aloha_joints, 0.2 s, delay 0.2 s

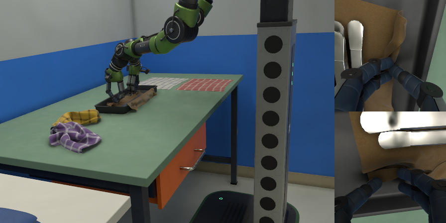R joints -17 28 45 -37 -76 -68, 622 -111 829, 11 10 -99, -15 98 8, 22, tips 0 -20 145, 12 19 147, -12 19 146. L joints -17 15 65 -21 -45 -147, 599 90 834, 0 0 -100, 100 10 0, 0, tips 0 7 146, 12 -5 147, -12 -4 147. Torso joints 762. Base. Camera -269 1350 1204, 41 -87 -28, -91 -42 -5
[-0.299, 0.266, 1.139, -0.363, -0.778, -2.566, 0.00, 0.000, 0.007, 0.146, 0.012, -0.005, 0.147, -0.012, -0.004, 0.147, -0.304, 0.492, 0.786, -0.654, -1.324, -1.191, 0.17, 0.000, -0.020, 0.145, 0.012, 0.019, 0.147, -0.012, 0.019, 0.146, 0.762, 0.000, 0.000, 0.000]

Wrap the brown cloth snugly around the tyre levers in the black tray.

[-0.299, 0.266, 1.139, -0.363, -0.778, -2.566, 0.00, 0.000, -0.012, 0.137, 0.012, 0.009, 0.141, -0.012, 0.010, 0.141, -0.304, 0.502, 0.756, -0.657, -1.308, -1.179, 0.18, 0.000, -0.021, 0.145, 0.012, 0.018, 0.147, -0.012, 0.019, 0.146, 0.762, 0.000, 0.000, 0.000]
